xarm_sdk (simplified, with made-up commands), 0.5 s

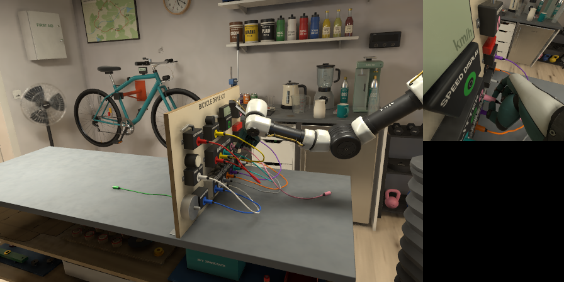R 555 -541 168, 47 -14 -87, -54 -83 -15, 2, tips 18 34 107, 19 56 108, 6 45 62, -10 43 56, -22 42 51. Base. Camera 771 607 560, -9 -95 -29, -99 11 -5
arm.set_servo_cartesian([555.0, -541.0, 168.1, -170.0, -27.9, -37.8])
arm.set_gripper_position(17)
arm.move_thumb(18.3, 33.9, 106.6)
arm.move_index(18.5, 56.2, 107.9)
arm.move_middle(6.4, 45.4, 62.3)
arm.move_ring(-10.2, 43.0, 55.9)
arm.move_little(-22.0, 42.2, 50.7)
base.move(0.0, 0.0, 0.0)

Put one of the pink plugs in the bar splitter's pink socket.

arm.set_servo_cartesian([559.4, -543.5, 168.1, -170.0, -27.9, -37.7])
arm.set_gripper_position(1)
arm.move_thumb(19.5, 42.7, 102.2)
arm.move_index(20.5, 48.4, 103.3)
arm.move_middle(6.5, 44.6, 63.0)
arm.move_ring(-10.6, 42.8, 55.6)
arm.move_little(-21.3, 41.3, 51.3)
